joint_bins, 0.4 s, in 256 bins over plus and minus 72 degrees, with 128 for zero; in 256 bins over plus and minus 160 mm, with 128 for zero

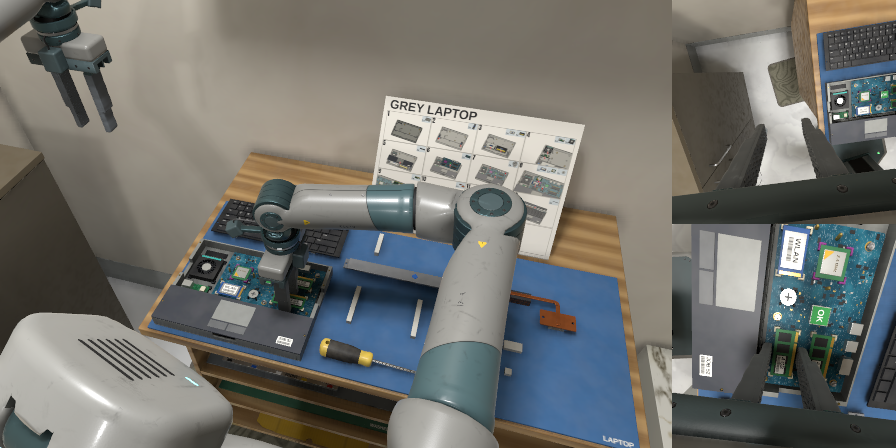R joints 95 21 -98 107 -88 83 6, 545 -28 853, 0 0 -100, 98 -18 0, 35. L joints 125 33 -112 60 116 -103 14, 700 337 1154, 0 0 -100, -19 -98 0, 50. Torso joints 608. Base. Camera -56 -180 1696, 69 6 -72, 8 -100 0

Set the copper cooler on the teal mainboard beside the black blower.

135 134 133 131 136 134 125 70 128 128 128 128 128 128 128 99 128 128 128 128
